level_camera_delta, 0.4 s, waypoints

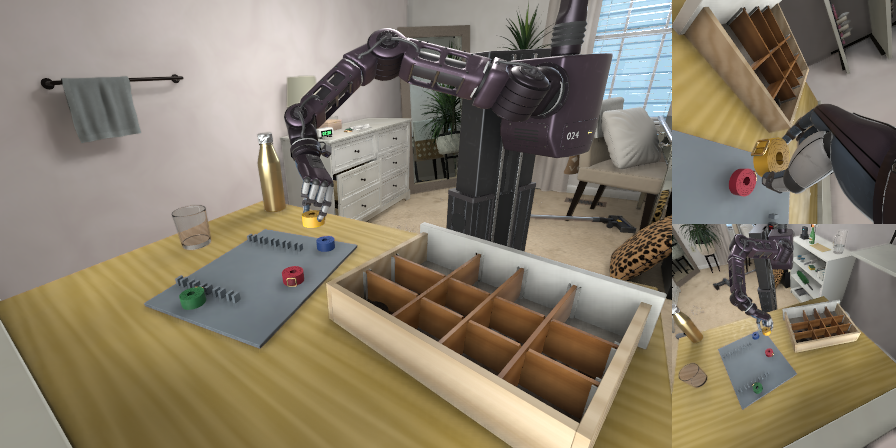R -62 246 649, -27 94 -21, 59 -1 -81, 26, tips 13 12 105, 12 64 105, 5 37 53, -8 34 48, -18 34 43. Base. Camera 391, -3 39 92, 100 7 0

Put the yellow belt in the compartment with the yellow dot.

R566493400497525496485t501515498i503486498m500500500r499501500l500501499 B500500500
